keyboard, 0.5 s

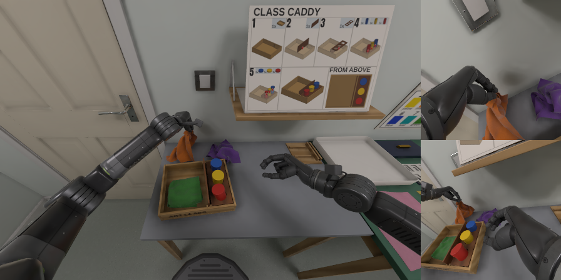R 193 432 294, -81 57 12, 8 -9 99, 19, tips 15 30 125, 24 63 125, 6 63 126, -10 41 66, -21 39 60. L -95 434 526, 18 93 34, 1 34 -94, 0, tips 13 -39 125, 24 -48 125, 6 -53 125, -10 -43 56, -22 -41 51. Base. Head 0 42. Camera 613, 0 70 72, 100 0 0

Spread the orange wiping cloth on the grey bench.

L> a13 r57 s11 i4 e7 l2
